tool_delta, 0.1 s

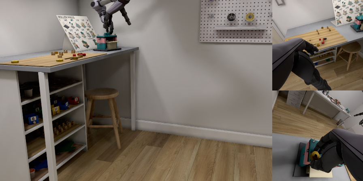R -217 63 2182, -1 100 -1, 57 0 -82, 27, tips 15 26 125, 22 67 125, 5 68 125, -11 40 66, -27 38 59. L -93 -5 1467, 16 91 39, 95 -3 -32, 96, tips 15 12 123, 26 -105 124, 5 -106 125, -16 -106 122, -40 -102 103. Base. Camera 998, 0 24 97, 100 1 0

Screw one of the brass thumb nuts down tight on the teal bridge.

R501501500500502498491t500505500i500495500m500495500r500500500l500500499 L500500500500500500500 B500500500
